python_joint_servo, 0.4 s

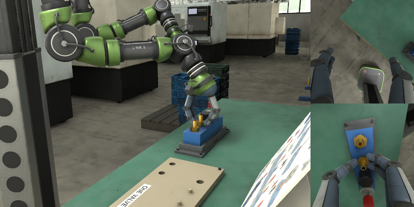R joints -14 1 89 -31 -65 -126, 517 -164 80, 0 1 -100, -84 55 1, 18, tips 0 -18 144, 12 17 146, -12 16 145. L joints 12 -4 116 40 -95 84, 507 236 219, 37 7 -93, 8 -100 -4, 126, tips 0 75 145, 12 -74 147, -12 -74 147. Torso joints 831. Base. Camera 376 -1107 397, 0 97 -26, 100 -1 -3
right.servo_j([-0.243, 0.020, 1.560, -0.541, -1.126, -2.196])
right.gripper.move(0.018)
right.move_thumb(0.000, -0.018, 0.144)
right.move_index(0.012, 0.017, 0.146)
right.move_middle(-0.012, 0.016, 0.145)
left.servo_j([0.205, -0.071, 2.025, 0.700, -1.649, 1.469])
left.gripper.move(0.126)
left.move_thumb(0.000, 0.075, 0.145)
left.move_index(0.012, -0.074, 0.147)
left.move_middle(-0.012, -0.074, 0.147)
torso.move(0.831)
base.move(0.000, 0.000, 0.000)

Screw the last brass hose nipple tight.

right.servo_j([-0.285, 0.104, 1.464, -0.689, -1.448, -1.713])
right.gripper.move(0.003)
right.move_thumb(0.000, -0.005, 0.139)
right.move_index(0.012, 0.008, 0.143)
right.move_middle(-0.012, 0.009, 0.143)
left.servo_j([0.205, -0.073, 2.028, 0.700, -1.650, 1.469])
